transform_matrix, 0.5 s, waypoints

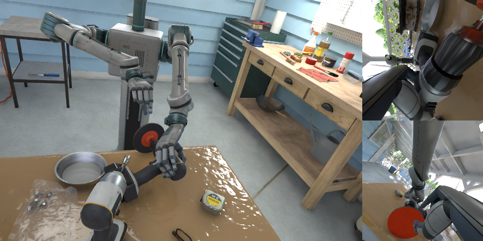R 582 143 950, 52 28 -81, 71 38 59, 17, tips 15 23 122, 15 72 123, 6 37 87, -9 31 78, -18 32 70. L 793 262 886, 49 48 -73, -72 69 -3, 57, tips 15 -11 123, 20 -85 123, 5 -82 124, -12 -79 120, -28 -78 107. Camera 1346 206 1407, -85 7 -53, -3 98 18
right matrix: -0.474 0.714 0.515 0.582 0.880 0.384 0.279 0.143 0.001 0.586 -0.811 0.950; gripper: 0.017; thumb: 0.015 0.023 0.122; index: 0.015 0.072 0.123; middle: 0.006 0.037 0.087; ring: -0.009 0.031 0.078; little: -0.018 0.032 0.070
left matrix: -0.487 -0.723 0.490 0.793 -0.541 0.690 0.481 0.262 -0.686 -0.031 -0.727 0.886; gripper: 0.057; thumb: 0.015 -0.011 0.123; index: 0.020 -0.085 0.123; middle: 0.005 -0.082 0.124; ring: -0.012 -0.079 0.120; little: -0.028 -0.078 0.107

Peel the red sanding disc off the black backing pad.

right matrix: -0.537 0.695 0.479 0.599 0.843 0.441 0.307 0.145 0.003 0.569 -0.823 0.934; gripper: 0.016; thumb: 0.015 0.022 0.122; middle: 0.006 0.036 0.087; little: -0.018 0.032 0.071
left matrix: -0.488 -0.705 0.515 0.793 -0.530 0.708 0.466 0.261 -0.693 -0.045 -0.719 0.892; gripper: 0.042; thumb: 0.011 -0.045 0.114; index: 0.021 -0.063 0.122; middle: 0.004 -0.063 0.119; ring: -0.012 -0.074 0.119
